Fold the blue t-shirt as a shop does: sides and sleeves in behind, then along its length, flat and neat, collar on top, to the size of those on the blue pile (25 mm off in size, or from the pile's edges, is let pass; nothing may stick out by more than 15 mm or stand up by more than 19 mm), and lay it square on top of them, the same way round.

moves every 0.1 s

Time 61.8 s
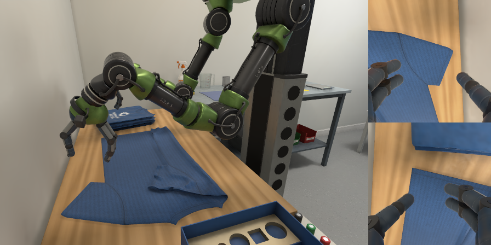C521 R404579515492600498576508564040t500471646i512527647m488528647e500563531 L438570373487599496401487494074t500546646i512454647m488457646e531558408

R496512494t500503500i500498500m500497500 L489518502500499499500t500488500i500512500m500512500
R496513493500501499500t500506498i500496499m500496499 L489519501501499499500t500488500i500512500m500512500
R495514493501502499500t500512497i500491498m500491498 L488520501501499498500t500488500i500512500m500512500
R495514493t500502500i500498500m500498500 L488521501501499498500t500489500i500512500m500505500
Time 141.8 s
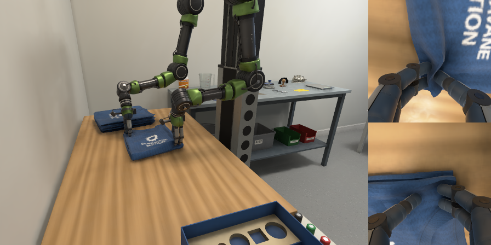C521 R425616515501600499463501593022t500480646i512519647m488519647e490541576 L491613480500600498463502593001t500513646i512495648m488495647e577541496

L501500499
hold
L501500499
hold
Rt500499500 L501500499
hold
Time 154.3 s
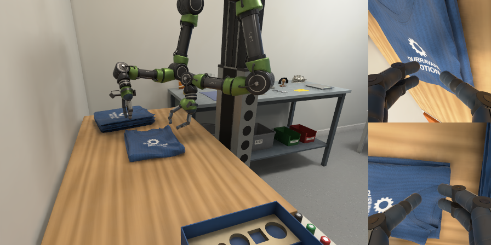C521 R427590513502600495452505588022t500480645i512520647m488519647e491541576 L489596496441574468581556480028t500523645i512478646m488478646e580539472

L506504510491521497500
L506504510491520498500
L506504509491520498500
L507505509490519498500
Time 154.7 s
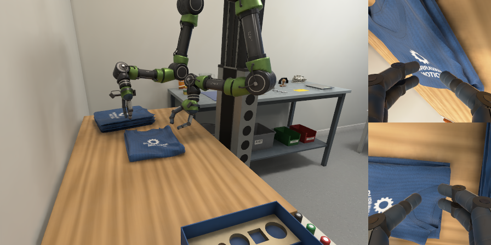C521 R427590513502600495452505588022t500480645i512520647m488519647e491541576 L490597500436573476574549454028t500523645i512478646m488478646e580538468

L507505508490519497500
L507505508490518497500
L506505508491517498500
L506505507491516498500
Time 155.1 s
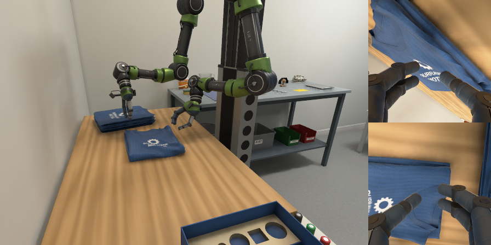C521 R427590513502600495452505588022t500480645i512520647m488519647e491541576 L492599502434573481564541436028t500523645i512478646m488478646e578538465

L506505507492516498500
L506505506492515498500
L505505506492514498500
L505505505492513498500
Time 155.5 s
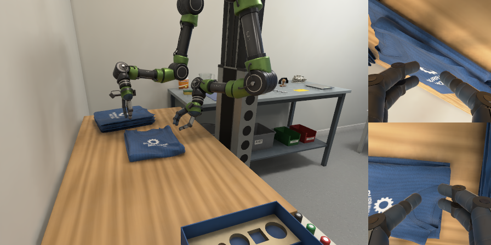C521 R427590513502600495452505588022t500480645i512520647m488519647e491541576 L493601504433573485554534423028t500523645i512478646m488478646e577538463

L505505505492513498500
L505505505493512499500
L505505504493511499500
L504505504494510499500
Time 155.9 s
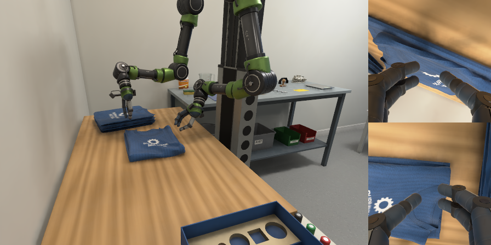C521 R427590513502600495452505588022t500480645i512520647m488519647e491541576 L495602506432573488543527414028t500523645i512478646m488478646e576537461

L504505503494509499500
L504506503495508499500
hold
hold
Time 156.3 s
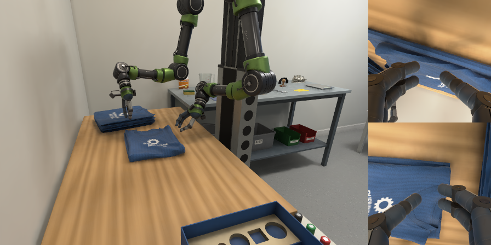C521 R427590513502600495452505588022t500480645i512520647m488519647e491541576 L496604507432573490536521409028t500523645i512478646m488478646e575537460

hold
hold
L500499502501498500500t500505500i500495500m500495500
L500499503503496500500t500507500i500493500m500493500
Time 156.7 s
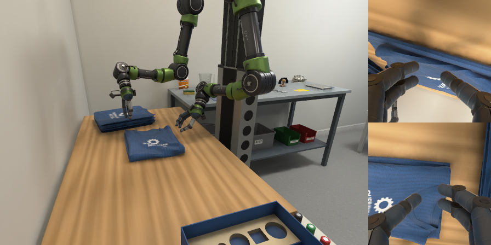C521 R427590513502600495452505588022t500480645i512520647m488519647e491541576 L496604507432573490535521409030t500524645i512477646m488477646e575537460

L499499504505493500500
L499499504507491499500
L498499505508489499500
L498499505509488499500
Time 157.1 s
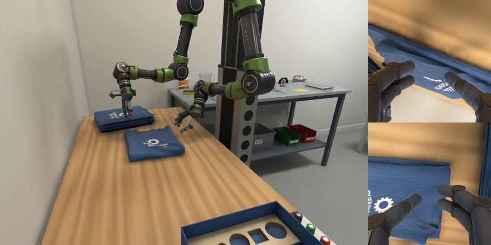C521 R427590513502600495452505588022t500480645i512520647m488519647e491541576 L495604508434574489544527414042t500530645i512471646m488471646e575538462

L497500506509486499500
L497500506510485499500
L497500507510484499500
L497500507511483499500
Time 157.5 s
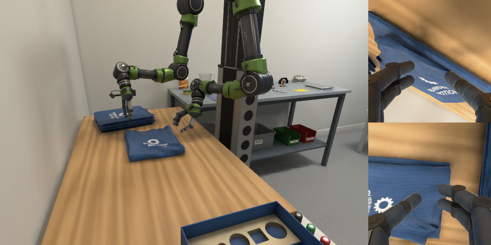C521 R427590513502600495452505588022t500480645i512520647m488519647e491541576 L494604509436576487557535426042t500530645i512471646m488471646e574539465

L496500508511483499500
L496500508512482498500
L495500508512481498500
L494500508512480498500
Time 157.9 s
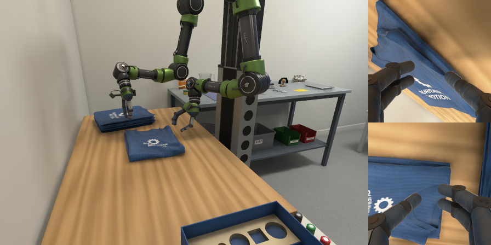C521 R427590513502600495452505588022t500480645i512520647m488519647e491541576 L493605512440579484571542443042t500530645i512471646m488471646e573540469

L494500508512480498500
L493499509512479498500
L493499509513479497500
L493498509512479497500
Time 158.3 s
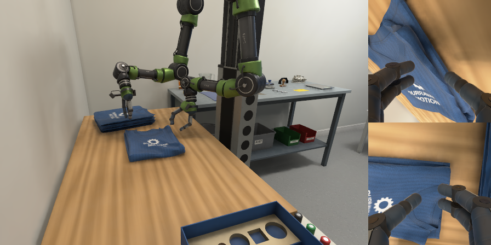C521 R427590513502600495452505588022t500480645i512520647m488519647e491541576 L490605514446582482582546466042t500530645i512471646m488471646e571541474

L492498509512479497500
L492498509512479497500
L492498509512479497500
L491497509512479497500
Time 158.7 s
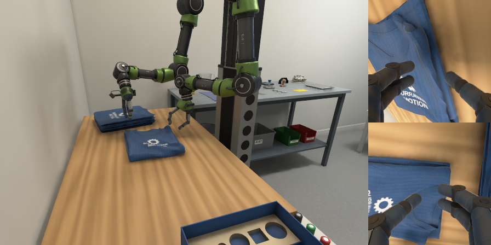C521 R427590513502600495452505588022t500480645i512520647m488519647e491541576 L488604517452586482588547489042t500530645i512471646m488471646e569542478

L491497508511480496500
L491496508511480496500
L491496508510481496500
L491496507510481496500
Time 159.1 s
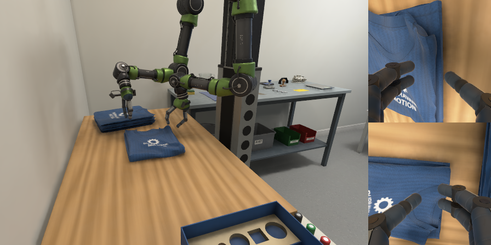C521 R427590513502600495452505588022t500480645i512520647m488519647e491541576 L485604519460590482589543513042t500530645i512471646m488471646e566543481

L491495507510482496500
L491495507510483496500
L491495506509484496500
L492495506509485496500
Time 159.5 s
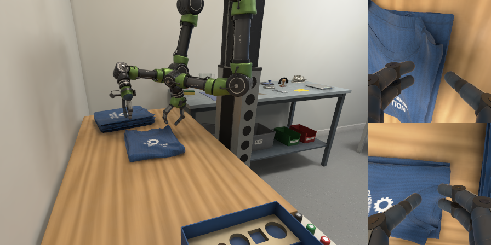C521 R427590513502600495452505588022t500480645i512520647m488519647e491541576 L482602521468593485586536536042t500530645i512471646m488471646e563543484

L492496505508486496500
L493496505508487496500
L493496504507488496500
L494496504506490496500
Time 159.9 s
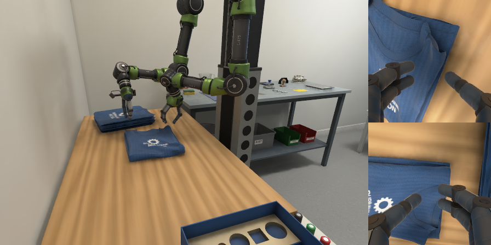C521 R427590513502600495452505588022t500480645i512520647m488519647e491541576 L480601523474596489581528551042t500530645i512471646m488471646e560544486

L494497503505491497500
L495498503505492498500
hold
L499499501502497499500
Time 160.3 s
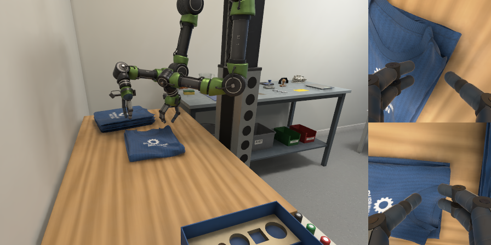C521 R427590513502600495452505588022t500480645i512520647m488519647e491541577 L478601524477597492578524558042t500530645i512471646m488471646e558544487

hold
hold
hold
L500508500500500497500
L500516499501500494500
